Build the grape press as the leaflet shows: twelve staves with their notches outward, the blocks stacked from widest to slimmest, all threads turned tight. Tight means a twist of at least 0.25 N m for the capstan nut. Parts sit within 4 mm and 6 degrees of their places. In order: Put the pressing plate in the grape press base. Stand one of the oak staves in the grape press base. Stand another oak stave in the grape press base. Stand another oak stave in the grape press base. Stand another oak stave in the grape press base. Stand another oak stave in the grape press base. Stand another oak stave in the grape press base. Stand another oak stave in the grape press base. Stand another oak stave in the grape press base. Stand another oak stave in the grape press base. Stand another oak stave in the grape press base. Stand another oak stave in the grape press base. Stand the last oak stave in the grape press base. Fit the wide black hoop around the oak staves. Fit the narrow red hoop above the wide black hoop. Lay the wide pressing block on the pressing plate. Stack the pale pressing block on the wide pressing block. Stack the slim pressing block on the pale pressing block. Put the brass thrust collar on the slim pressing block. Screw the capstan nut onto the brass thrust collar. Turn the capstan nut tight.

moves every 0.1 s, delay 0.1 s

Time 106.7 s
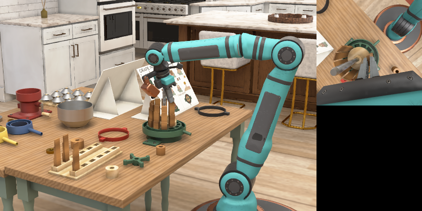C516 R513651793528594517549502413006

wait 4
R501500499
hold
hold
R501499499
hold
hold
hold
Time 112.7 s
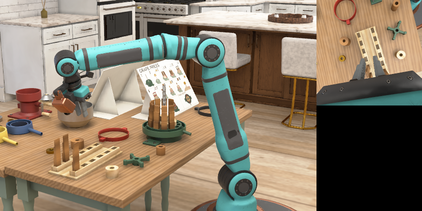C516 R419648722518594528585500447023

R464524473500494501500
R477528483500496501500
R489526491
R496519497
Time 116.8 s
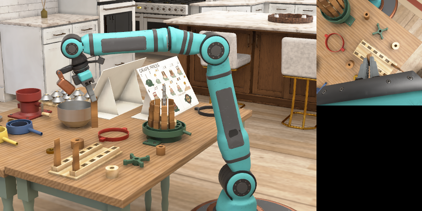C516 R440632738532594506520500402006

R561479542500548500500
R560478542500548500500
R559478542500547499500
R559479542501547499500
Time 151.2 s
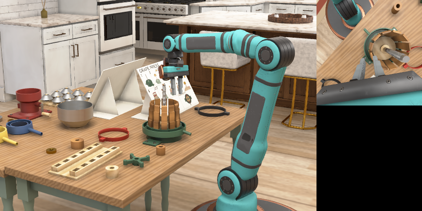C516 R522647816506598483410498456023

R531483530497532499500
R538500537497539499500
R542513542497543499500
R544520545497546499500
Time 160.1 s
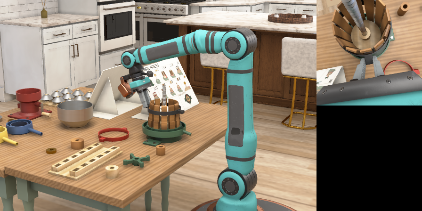C516 R487665818530594482449500414021

R501517499
R501515499
R501511499
R501506500
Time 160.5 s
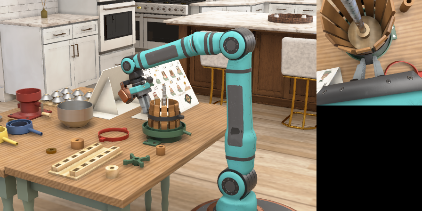C516 R487672818530594482449500414021

R501502500
hold
hold
R501500499500499500510
hold
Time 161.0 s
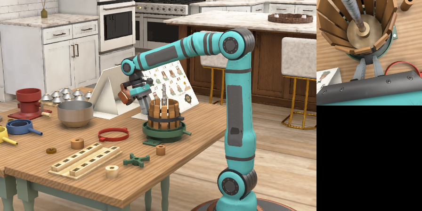C516 R487673818530593482449500414021

hold
hold
R501495499
R501487500
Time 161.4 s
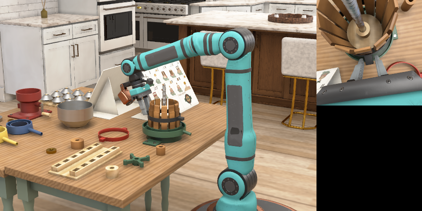C516 R487673818531593482450500414031

R500477500500502500500
R498467500500504500500
R494466501500511500500
R489474502500519500500
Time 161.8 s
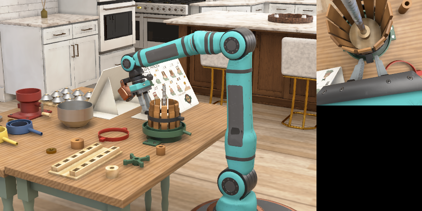C516 R486667818530593481448500415031

R483488504500529500500
R478502505500538500500
R474511506500544500500
R472517507500547500500
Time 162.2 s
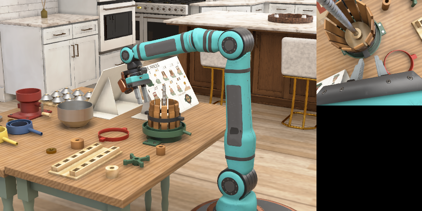C516 R481661819523594473424500435031

R470518508501549500506
R470518508501549500500
R471518509501548500500
R473518509501544500500
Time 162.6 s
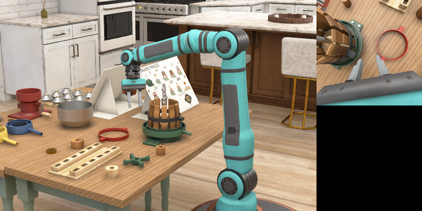C516 R470667822505594465401501488037

R476519508501540500500
R479523507501534500500
R484529505500527501500
R489534504500518501500
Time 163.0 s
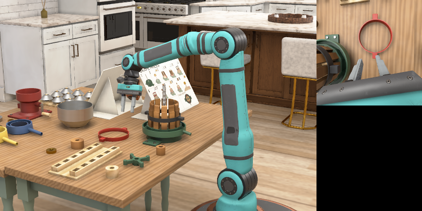C516 R461675825488594468408501538037

R495532502501510501500
R498524500501505500500
R500514499
hold
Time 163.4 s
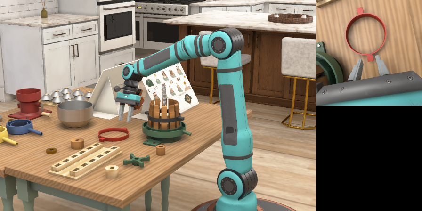C516 R458687826482594470416501553037

hold
hold
R502504500
R502510501
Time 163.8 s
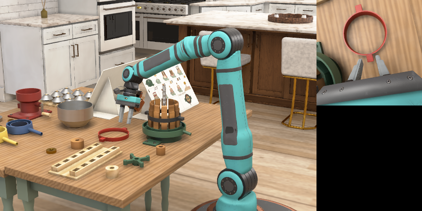C516 R458688826482594471416501554037

R502516502
R501519501
R501517500501500501500
R501513500
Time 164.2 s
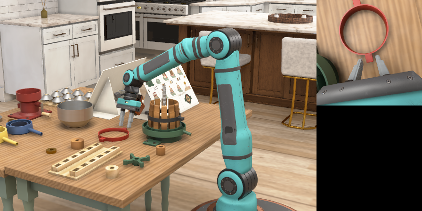C516 R458694827482594471416500554037

hold
R501502499500500500462
hold
hold
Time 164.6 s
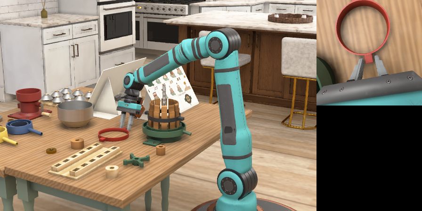C516 R459696827481594471416500554021

hold
R500498500
R500492500
R501483499
R502465498500499500500
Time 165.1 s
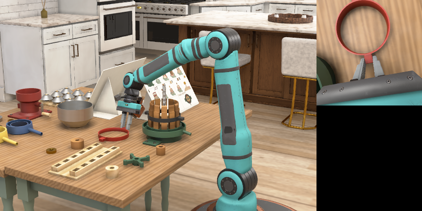C516 R459694827482594472416500554021

R503449498499497500500
R504435498499493501500
R508428496499488501500
R512426494500482500500
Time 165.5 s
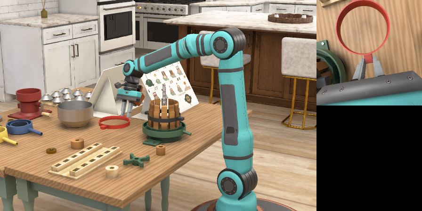C516 R460678827483594470413500549021

R515425493500477500500
R519426491499471500500
R522427491498466500500
R526430489498460500500
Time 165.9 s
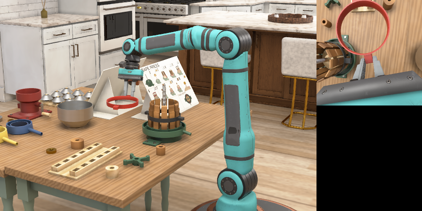C516 R466649824494594467401500515021

R528436489499456500500
R530448488499454500500
R530461489499453499500
R529477490499455499500
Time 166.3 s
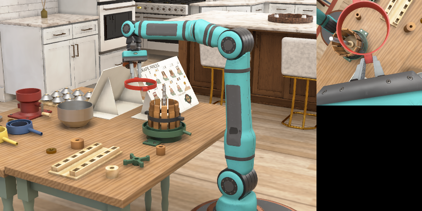C516 R476629821513594469408500461021

R526491491499459499500
R523507492499464499500
R520520493499469499500
R515535495499476499500
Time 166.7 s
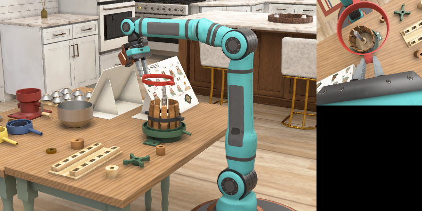C516 R484629818525594477432500426021

R511545497499483499500
R507546498500490499500
R504540499500495500500
R502528499
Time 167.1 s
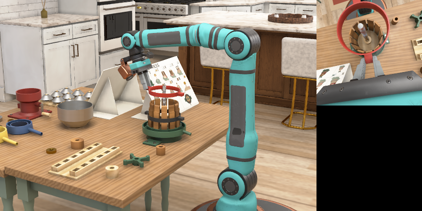C516 R487644818530594482449500414021

R501517499
R501508499
hold
hold
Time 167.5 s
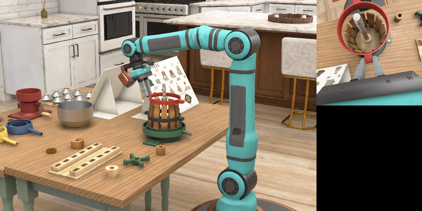C516 R487651817530594482449500414021

hold
R501498499499500499500
hold
hold
hold
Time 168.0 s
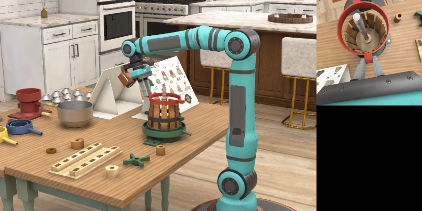C516 R488651817530594482449500414021

R499501500499500498500
R498504501499500496500
R498506501
R499507500
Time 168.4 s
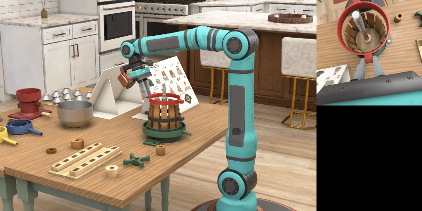C516 R487653818533592481449501414021

R500508499
R501509499
R501512499
R501514499
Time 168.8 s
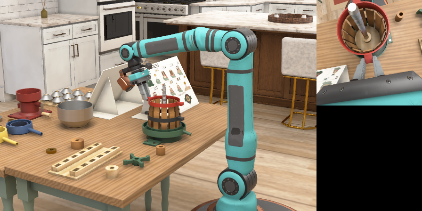C516 R487656818533592481449501414021

R501514499
R500511500
hold
R501502499
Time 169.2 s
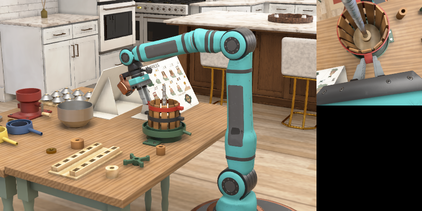C516 R487661818533592481449501414021

R501499499
hold
hold
R501499499500501500510
hold
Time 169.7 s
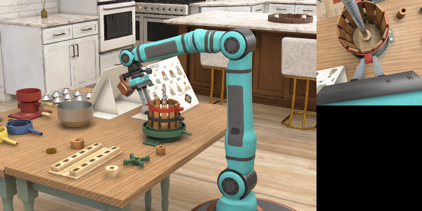C516 R487661818533592481449501414021

hold
hold
R501495500
R501489500
R501478499
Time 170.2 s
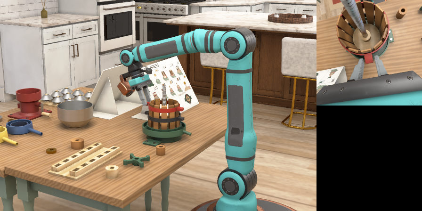C516 R487661818533592481449501414031

R500468499
R496465496500499500500
R488471492499499499500
R474485484499498499500
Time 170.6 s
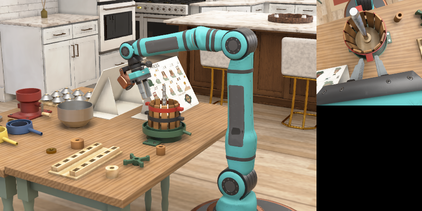C516 R486650817533592481449501414031

R459500475499497498500
R449512468499496498500
R443518464499495498500
R441520463499495498500
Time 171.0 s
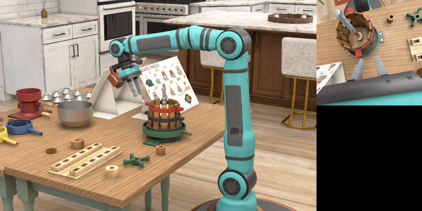C516 R474650810536592481452501412031

R441521462498495499500
R441521462498496499540
R441521463498496499540
R440522463499496499530
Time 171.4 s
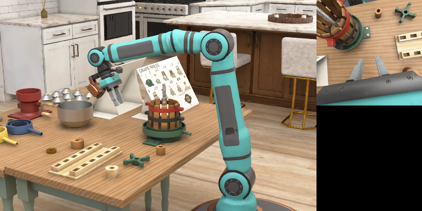C516 R453657797539590482458501409046

R440522463499495499500
R440522463499495499500
R441523464499496498500
R446527467499496498500
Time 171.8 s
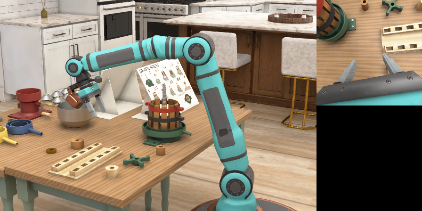C516 R432665784542589484463501407076

R453533471499497499500
R464535478499497500500
R477535486
R488530493499499500500
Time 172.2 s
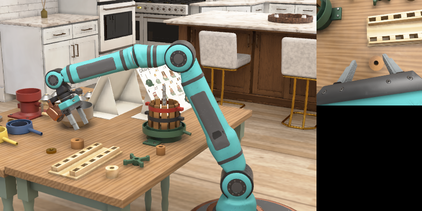C516 R414676773545588486467501405076

R496522498
R500513500
hold
R501500500
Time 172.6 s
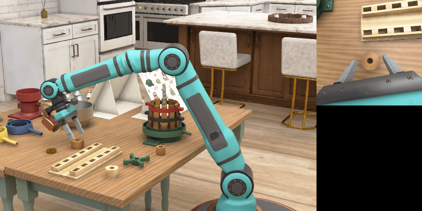C516 R411686771545588485468500405076

hold
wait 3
R502498502
hold
hold
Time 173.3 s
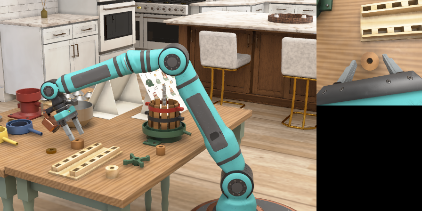C516 R411686771545588485468500405076

hold
hold
R501504500
R501509500
R502515500
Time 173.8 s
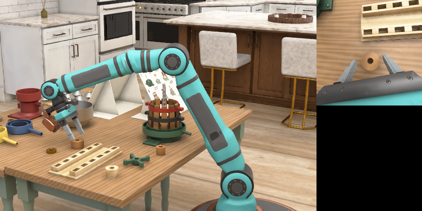C516 R411686772545588485468500405076

R502517501500501501500
R501515501
R501511501
hold
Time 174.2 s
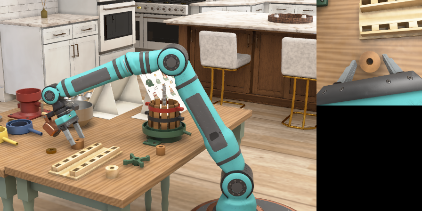C516 R411692772544588485467500405076

R501501500500500500460
R501499500500500500460
R501499500500500500460
R501499500500500500490
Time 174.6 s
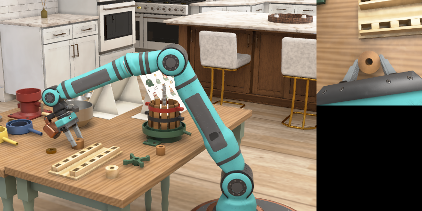C516 R411693772544588485467500405056

R501498500500500500490
R501491500500500500490
R502481501
R506463503500498500500
R514449505500496500500
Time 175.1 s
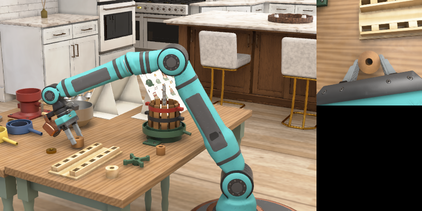C516 R411690772545588485467500405056

R526439509500492500500
R539438514499489500500
R551443518499486500500
R558450521500484500500
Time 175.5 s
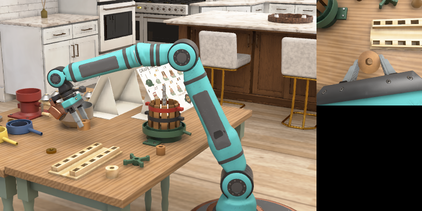C516 R421670775545588489477500403056

R563457522500482500500
R566462524500481499500
R568464525500480499500
R568464525501480499500
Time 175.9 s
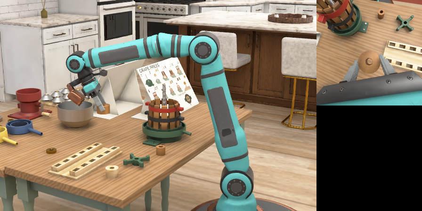C516 R443655783547589499499499400056

R568464524501480500500
R568465524501480500500
R568465524500480500500
R568465524500480499500
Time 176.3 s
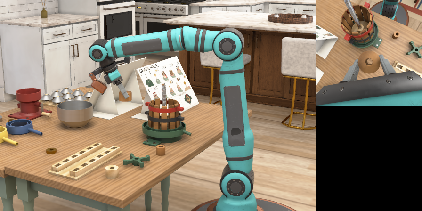C516 R469641793545589512526500403056

R568465525500480499500
R566466524501481499500
R563468523501482500500
R557473520501483500500
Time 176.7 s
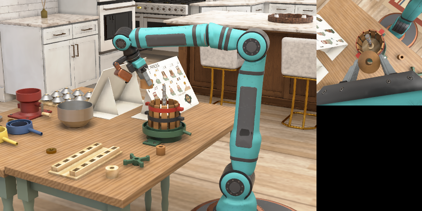C516 R490631801542589521545500411056

R547485516500486500500
R535497512500489499500
R521507508
R510510504
